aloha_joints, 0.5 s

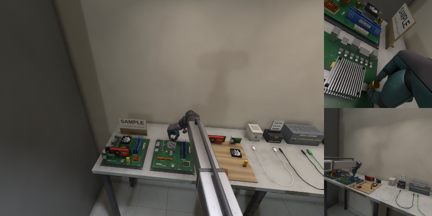R joints 0 87 296 36 -75 -73, 853 114 45, 0 1 -100, 38 92 1, 2, tips 18 32 122, 15 65 123, 6 35 81, -8 30 74, -17 31 64. Torso joints 635. Base. Camera 45 173 782, 85 1 -52, 2 -100 0
[-0.003, 1.526, 0.296, 0.625, -1.304, -1.272, 0.02, 0.018, 0.032, 0.122, 0.015, 0.065, 0.123, 0.006, 0.035, 0.081, -0.008, 0.030, 0.074, -0.017, 0.031, 0.064, 0.635, 0.000, 0.000, 0.000]

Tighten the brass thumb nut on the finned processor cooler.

[-0.003, 1.526, 0.296, 0.625, -1.304, -1.272, 0.00, 0.004, 0.039, 0.121, 0.029, 0.058, 0.122, 0.006, 0.035, 0.080, -0.008, 0.030, 0.074, -0.017, 0.031, 0.064, 0.635, 0.000, 0.000, 0.000]
